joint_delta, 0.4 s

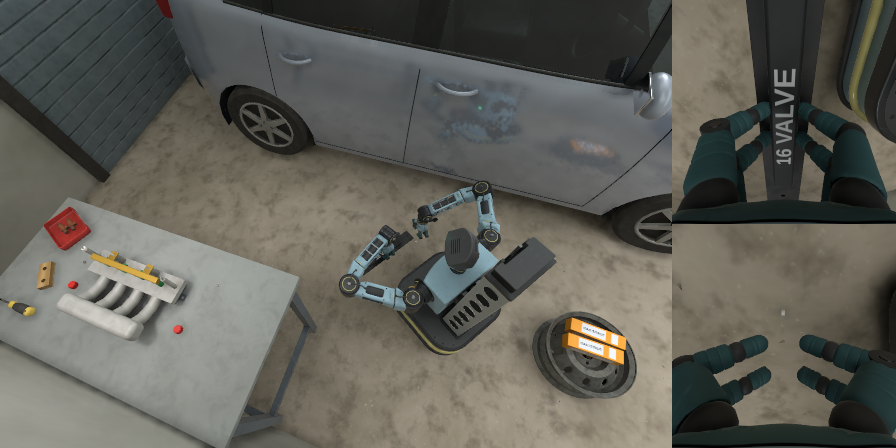R joints 92 49 -117 115 -100 67 91, 395 -183 151, -1 -1 -100, -92 39 1, 26, tips 19 -21 109, 19 21 109, -19 21 109, -19 -21 109. L joints 92 46 -86 124 -86 94 -101, 371 121 317, 0 0 -100, -100 0 0, 23, tips 18 20 130, 19 -20 130, -19 -20 130, -19 20 130. Torso joints 19. Base. Camera -100 650 1950, 41 -23 -88, -59 -81 -6

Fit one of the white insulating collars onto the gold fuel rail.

R352396477335411387607499t500500500i500500500m500501500r500499500 L501500501500502501500485t500479492i500536478m500535480r500466481 B500500500
